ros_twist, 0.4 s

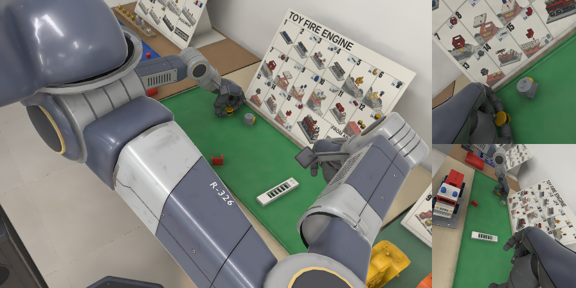R 441 -288 192, 0 0 -100, 47 88 0, 41, tips 15 8 125, 15 85 125, 7 44 75, -10 40 66, -22 39 60. L 580 171 2, 0 0 -100, -100 0 0, 10, tips 17 -29 106, 18 -64 107, 6 -43 74, -10 -40 66, -21 -39 60. Base. Camera -5 -564 748, 43 59 -68, 81 -58 1

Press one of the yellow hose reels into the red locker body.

right_twist: {linear: {x: 0.000, y: 0.000, z: 0.000}, angular: {x: 0.00, y: 0.00, z: 0.00}}
right_gripper: {position: 0.041}
right_thumb: {thumb_x: 0.000, thumb_y: 0.000, thumb_z: 0.000}
right_index: {index_x: 0.000, index_y: 0.000, index_z: 0.000}
right_middle: {middle_x: 0.000, middle_y: 0.000, middle_z: 0.000}
right_ring: {ring_x: 0.000, ring_y: 0.000, ring_z: 0.000}
right_little: {little_x: 0.000, little_y: 0.000, little_z: 0.000}
left_twist: {linear: {x: 0.000, y: 0.000, z: 0.000}, angular: {x: 0.00, y: 0.00, z: 0.00}}
left_gripper: {position: 0.000}
left_thumb: {thumb_x: 0.002, thumb_y: -0.015, thumb_z: -0.005}
left_index: {index_x: 0.005, index_y: 0.013, index_z: -0.008}
left_middle: {middle_x: 0.000, middle_y: 0.001, middle_z: -0.007}
left_ring: {ring_x: 0.000, ring_y: 0.000, ring_z: -0.008}
left_little: {little_x: -0.001, little_y: 0.000, little_z: -0.006}
cmd_vel: {linear: {x: 0.000, y: 0.000}, angular: {z: 0.000}}
